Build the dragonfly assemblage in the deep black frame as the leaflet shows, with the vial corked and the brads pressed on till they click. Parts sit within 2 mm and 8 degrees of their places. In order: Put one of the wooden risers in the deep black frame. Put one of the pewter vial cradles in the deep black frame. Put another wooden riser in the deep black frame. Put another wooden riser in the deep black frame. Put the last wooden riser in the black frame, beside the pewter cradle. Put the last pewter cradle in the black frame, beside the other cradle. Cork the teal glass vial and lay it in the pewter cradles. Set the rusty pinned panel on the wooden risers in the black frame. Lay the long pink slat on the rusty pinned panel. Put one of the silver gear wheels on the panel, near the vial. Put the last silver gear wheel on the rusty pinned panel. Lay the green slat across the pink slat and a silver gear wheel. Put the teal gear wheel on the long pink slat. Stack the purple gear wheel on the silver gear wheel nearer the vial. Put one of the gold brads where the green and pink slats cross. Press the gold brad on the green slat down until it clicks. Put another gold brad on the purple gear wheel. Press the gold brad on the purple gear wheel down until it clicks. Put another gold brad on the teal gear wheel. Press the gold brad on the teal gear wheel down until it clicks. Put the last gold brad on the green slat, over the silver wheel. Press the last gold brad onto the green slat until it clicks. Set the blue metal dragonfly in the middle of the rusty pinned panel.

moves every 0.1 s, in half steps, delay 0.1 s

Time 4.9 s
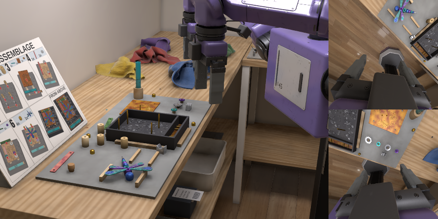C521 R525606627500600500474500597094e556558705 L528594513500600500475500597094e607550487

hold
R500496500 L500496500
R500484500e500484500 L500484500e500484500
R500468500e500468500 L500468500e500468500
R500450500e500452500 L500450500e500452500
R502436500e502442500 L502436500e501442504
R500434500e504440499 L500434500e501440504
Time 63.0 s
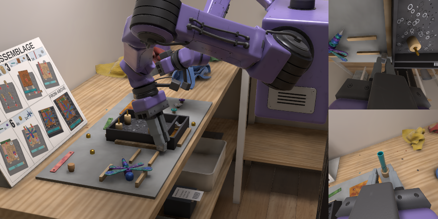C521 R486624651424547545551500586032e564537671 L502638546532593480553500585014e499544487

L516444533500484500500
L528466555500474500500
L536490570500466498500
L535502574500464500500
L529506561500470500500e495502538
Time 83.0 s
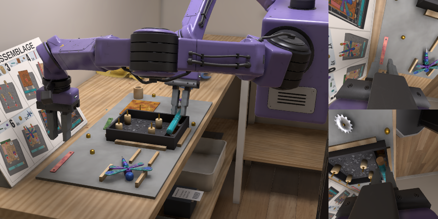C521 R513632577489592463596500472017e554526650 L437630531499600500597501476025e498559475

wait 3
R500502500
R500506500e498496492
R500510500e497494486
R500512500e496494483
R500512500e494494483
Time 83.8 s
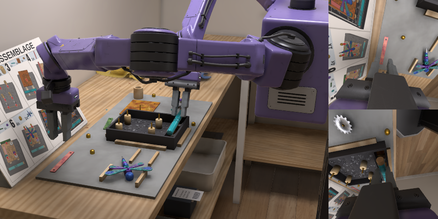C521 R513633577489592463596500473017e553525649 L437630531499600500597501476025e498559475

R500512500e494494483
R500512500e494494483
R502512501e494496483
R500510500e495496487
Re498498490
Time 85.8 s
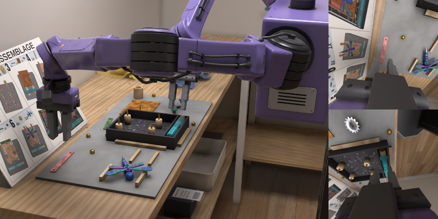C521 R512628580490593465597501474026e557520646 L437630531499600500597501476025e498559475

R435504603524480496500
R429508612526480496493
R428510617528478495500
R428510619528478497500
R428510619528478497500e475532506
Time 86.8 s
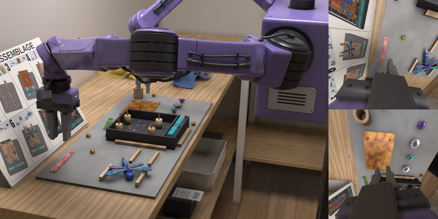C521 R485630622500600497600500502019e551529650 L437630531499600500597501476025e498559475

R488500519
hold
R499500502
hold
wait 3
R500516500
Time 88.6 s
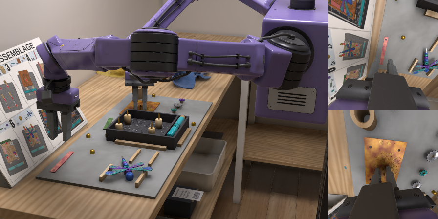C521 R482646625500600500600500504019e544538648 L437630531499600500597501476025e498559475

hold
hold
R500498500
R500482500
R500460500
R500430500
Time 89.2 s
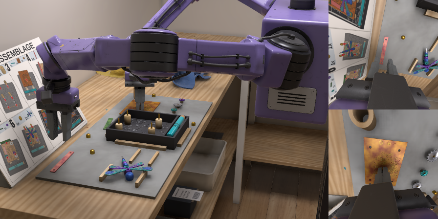C521 R482646625500600500600500503003e544538648 L437630531499600500597501476025e498559475

R501410498500496500500e533456508
R502416485500486500500
R504436468500472500500
R506464441500446500500
R508484416500422500500e489504488
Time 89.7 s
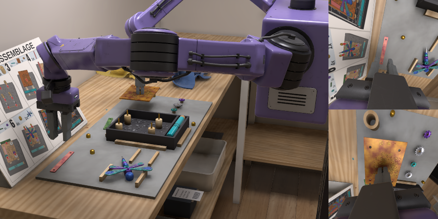C521 R483631623500600500600500510003e549531649 L437630531499600500597501476025e498559475

R512498396500404500500e480516484
R511504386500396500500e472524480
R512504382500392500500e469528473
R512504382500390500500e466530469
R513504386500394500500e467532467
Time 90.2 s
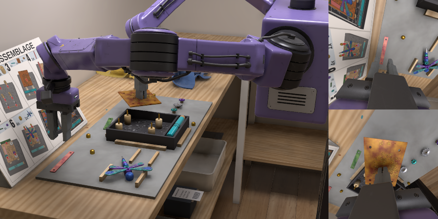C521 R485630603500600500574500567003e545533645 L437630531499600500597501476025e498559475

R511504392500400500500
R510504407500414500500
R508502424500428500500
R507502445500448498500
R505500462498464500500
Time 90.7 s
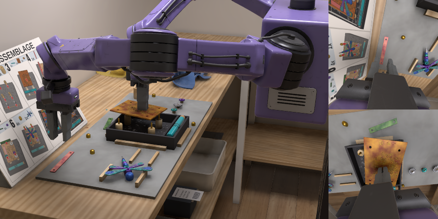C521 R487630582500600501515499599003e539539638 L437630531499600500597501476025e498559475

R503500479498480500500
hold
hold
hold
hold
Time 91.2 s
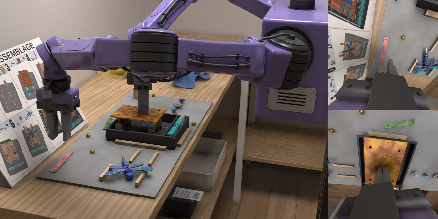C521 R488630577500600500499500600003e538540636 L437630531499600500597501476025e498559475

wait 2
R500502500
R502506500
R502510500e497510503
R502512500
R500512502
R500512502
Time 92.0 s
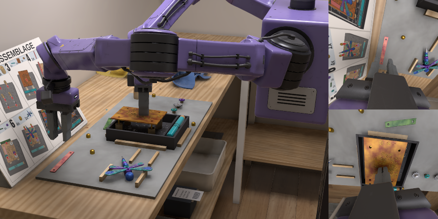C521 R488632577500600500499500600003e537541636 L437630531499600500597501476025e498559475

R500512500
R500512500
R500512500
R500512500
R500512500
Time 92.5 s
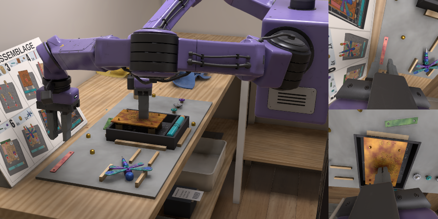C521 R488635577500600500499500600003e537543636 L437630531499600500597501476025e498559475

R500512500
hold
R500504500
hold
hold
R500502500500500500510 L500516500
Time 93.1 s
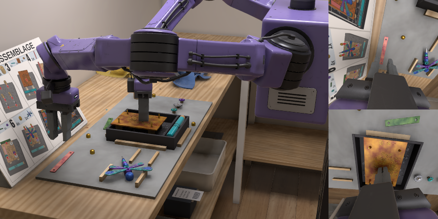C521 R488636577500600500499500600003e536544635 L437630531499600500597501476025e498559475

L500534502
L500556502
R500496500 L500570502
R500480500 L500568502
R502462501 L500560500
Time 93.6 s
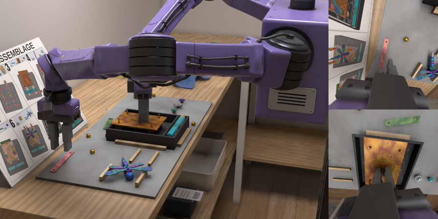C521 R488636577500600500499500600013e536544635 L437639531500600500597500476025e498562476

R509452512500502500500e514474517 L502544501502500500500
R519454526500506500500e522470530 L502532500e499520502
R536470555500514500500e533468552 Le500516500
R551486582500524500500e546466569 L500510500500500500485
R567498603500530500500e559466582
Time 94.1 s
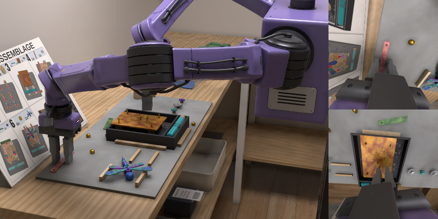C521 R491629583499600500503500600013e540538640 L437647531500600501597500476025e497566478

R572504610500532498528e566470585
R568506603500530498500e567476578 L500500502500500500496
R559506590501526498500e561482565 L500498502
R545504567501520498500 L500482500
R532504548501514498500 L500460500
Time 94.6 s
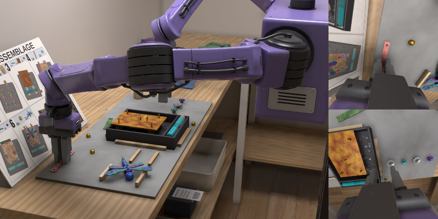C521 R504629603499600500524500597041e552532656 L437647531500600500597500476013e497567478

R519502526 L500430500
L502410501500498500500
L513416511500488500500
L529436524500472500500
L557464546500448498500e506468499
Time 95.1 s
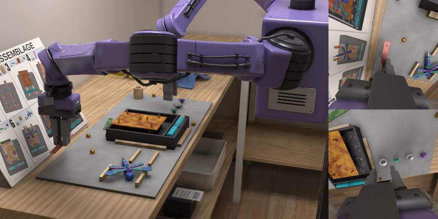C521 R507630608500600500528500596041e557531660 L438633532500600500598501480013e498560476

L578484565500424498500e504468507
L596498579500408498500e502466516
L604502588500398500500e501458529
L609504591500394500500e500452541
L611504590500394500500e500450551
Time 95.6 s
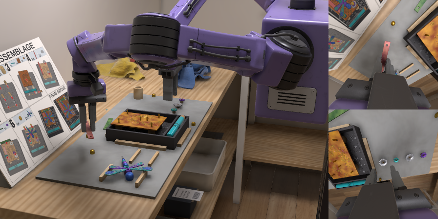C521 R507630608500600500528500596041e557531660 L455630546499600500593501535013e499553478

L608504589501396498500e502450559
L603504584501400498500e504450567
L592504574501410498500e506454566
L577504561500424500500e508462560
L557504546500444500500
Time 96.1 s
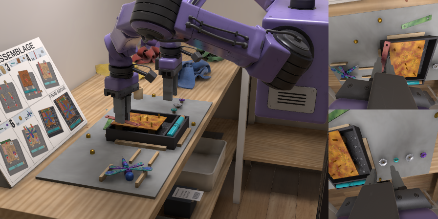C521 R507629608500600500528500596041e557531660 L475631564500600500549500587013e499542490

L539502532500460500500
L521500518
hold
hold
hold
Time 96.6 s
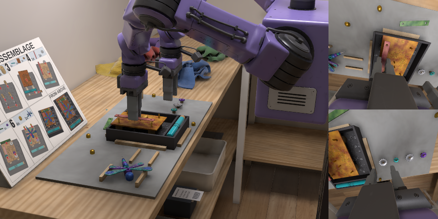C521 R507630608500600500528500596041e557531660 L482631569500600500528500596013e500538497

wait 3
L502502500
L502504501
L503508503500498500500
L503510503
L500512502
L500512500
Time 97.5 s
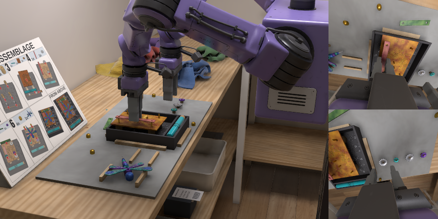C521 R507630608500600500528500596041e557531660 L482633570500600500527500596013e500539498

L500512500
L500512500
L500512500
L500512500
L500510500
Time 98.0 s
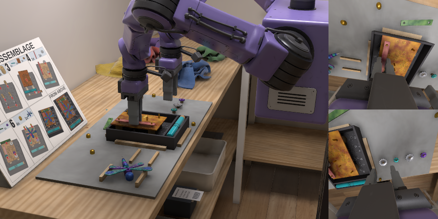C521 R507630608500600500528500596041e557531660 L482635570500600500527500596013e500540498

hold
hold
hold
hold
R500514500 L502500500500500500510
R500530502 L500500500500500500508
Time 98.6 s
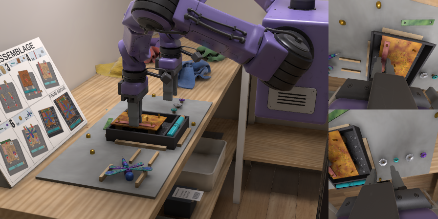C521 R507630608500600500528500596041e557531660 L482636570500600500527500596013e499540499

R500552502 L500500500
R500564502e475530498 L500498500
R500562500e475532498 L500482500
R500552500 L500464500500502500500
R500538500 L493454498500510500500e505488480
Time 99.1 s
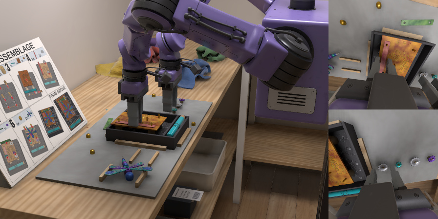C521 R507640608501600500528500596041e553536659 L482635570500600500527500596021e500540499

R500528500 L484454492500522500500
R500518500 L463470484500542500500
R500510500500498502486 L443486477500564500500
L427500471500582500500e484546467
L418504467500592500504e482556467
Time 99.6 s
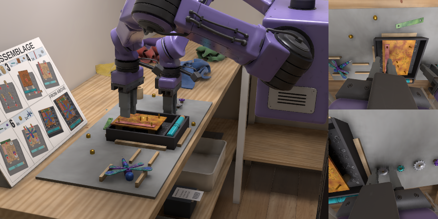C521 R507645608500600500528500596030e550538659 L476628567500600500551500586021e500540494

R500500500500500500500 L415506465500596500500e483558471
R500498500 L415506463500596500500e486554477
R500482500500500500496 L417506465500594500500e488550484
R500464500 L422506466500592500500e489546490
R499436496 L431506472500582500500
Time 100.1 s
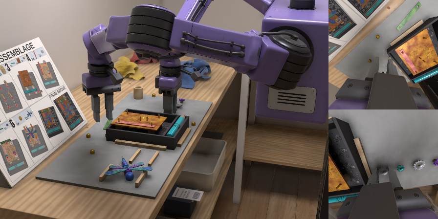C521 R507644608500600500527500596030e551538659 L459629560501600500593499536025e497551488

R498422490e528468505 L442504475500568502500
R491430471 L456504482500550502500
R485452448 L470502487500534502500
R474476420 L482500494500520500500
R467494399e447502427
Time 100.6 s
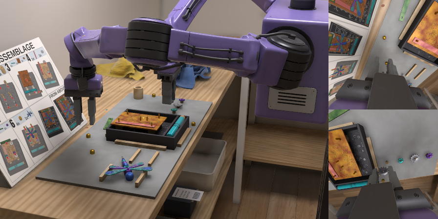C521 R506631603500600500528500596030e554532657 L449630556500600500600500495025e495557488

R467504399e445510425
R471506408e453514433
R479504431 L502500500
R486504452
R491502471
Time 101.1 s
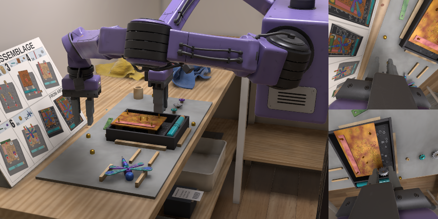C521 R500632585500600501527499596030e544533643 L448630555501600500600499493025e495557488

L500500500
hold
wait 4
R500502502
R500506502
R500510502
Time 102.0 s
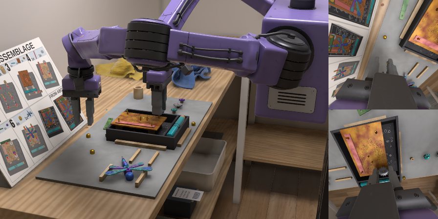C521 R499632582500600500527500596030e543534640 L448630555501600500600499493025e495557488

R500514502
R500514500
R500514500
R500514500
R500514500
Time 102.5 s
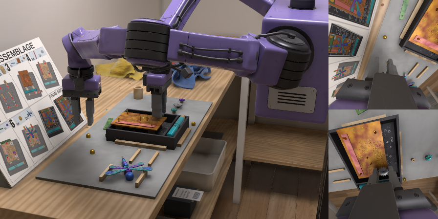C521 R499634583500600500527500596030e542535640 L448630555501600500600499493025e495557488

R500512500
hold
hold
hold
hold
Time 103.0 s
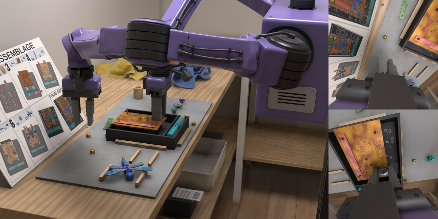C521 R499636583500600500527500596030e541536639 L448630555501600500600499493025e495557488

R502500500500500500510
R502500500500500500508
hold
hold
R500488500
R500468500e511490510
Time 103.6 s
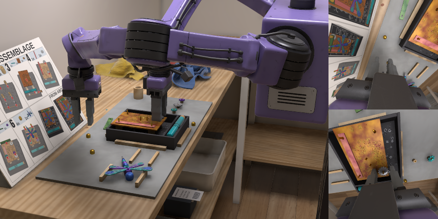C521 R499637583500600500527500596038e541536639 L448630555501600500600499493025e495557488

R502454510
R508452525
R517462553
R527480586e549484572
R536494615e562492592
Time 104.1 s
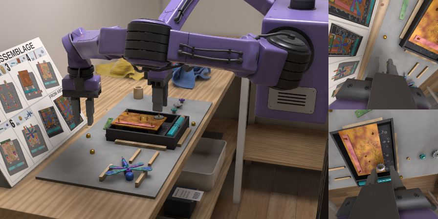C521 R500629586499600500527500596038e545532644 L448630555501600500600499493025e495558488

R543502632e572500602
R546504639500502498503e583506603
R547504641e590510599
R545504633e592516589
R540506620e587518576
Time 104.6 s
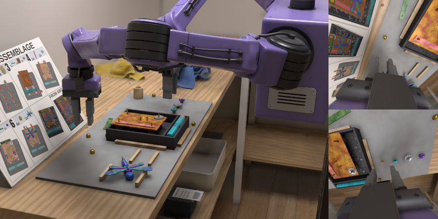C521 R508629612499600500528501596041e560532664 L448630555501600500600499493025e495558488

R534506597e572518557
R523504570e553516540
R515502546e532510523
hold
hold
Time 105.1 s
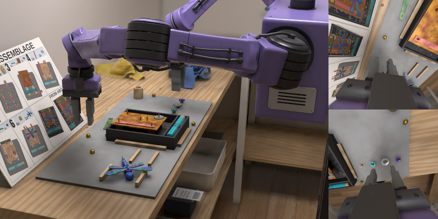C521 R514629631500600499528501596041e574536676 L448630555501600500600499493025e495557488

hold
hold
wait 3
R500514500
R500530500
R500552502
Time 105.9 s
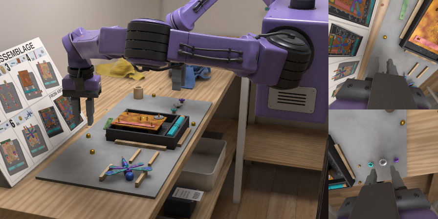C521 R514630632500600500528500596041e574536676 L448630555501600500600499493025e495557488

R499564502500498500500
R500562502
R500552500e480526503
R502540500
R500530500
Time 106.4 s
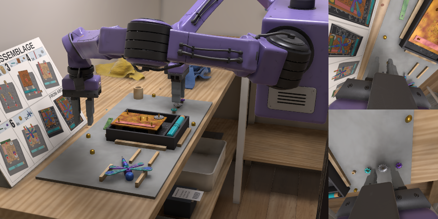C521 R514641632500600500527500596041e569540675 L448630555501600500600499493025e495557488

R500518500
hold
hold
hold
R500500500500500500486
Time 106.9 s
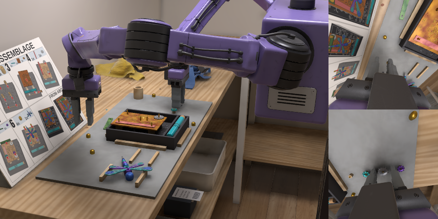C521 R514645632500600500527500596041e568542676 L448630555501600500600499493025e495557488

hold
hold
hold
R500496500
R500478500500500500496
R500456498
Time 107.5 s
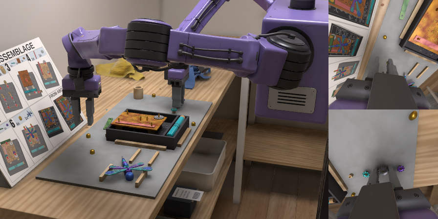C521 R514645632500600500527500596030e568542676 L448630555501600500600499493025e495557488

R497430495
R491418488500500500500e524468496
R470430468
R447456445
R425482420
